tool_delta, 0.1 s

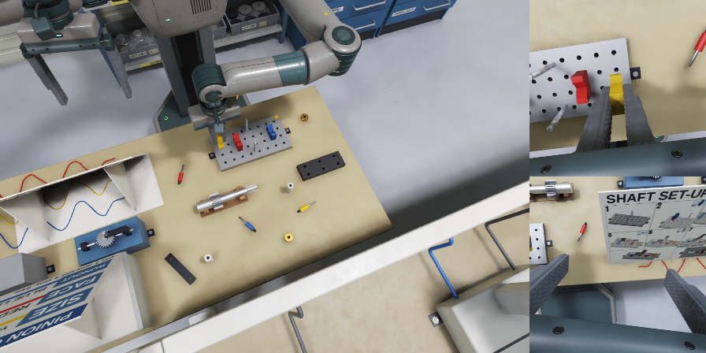R -348 591 430, 4 97 -24, -98 0 -18, 128. L -94 839 465, 0 100 0, -93 0 -38, 15. Camera 942, 5 93 38, 100 -6 0

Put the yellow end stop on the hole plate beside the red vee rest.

R500500500500500500500 L500500530500500500485
